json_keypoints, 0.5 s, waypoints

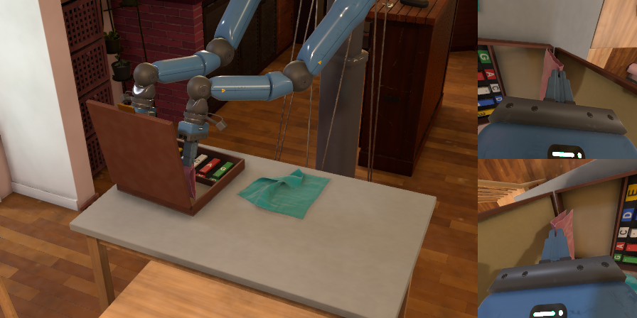R 705 -187 955, 35 8 -93, -91 -19 -36, 2. L 661 15 956, 35 9 -93, 91 19 36, 2. Base. Camera 1606 1211 1875, -60 -62 -52, -71 70 -2
{"right": {"points": [663.0, -196.9, 1067.1, 715.2, -184.6, 959.1, 694.9, -188.9, 951.1]}, "left": {"points": [619.2, 5.0, 1067.7, 671.3, 17.6, 959.7, 651.1, 13.3, 951.8]}, "base": [0.0, 0.0, 0.000]}

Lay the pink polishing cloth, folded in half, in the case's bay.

{"right": {"points": [678.6, -215.0, 1066.7, 732.1, -201.9, 959.6, 712.3, -206.9, 951.3]}, "left": {"points": [626.3, -14.3, 1067.1, 678.7, -0.6, 959.6, 660.8, -5.2, 952.1]}, "base": [-0.1, -0.1, 0.000]}
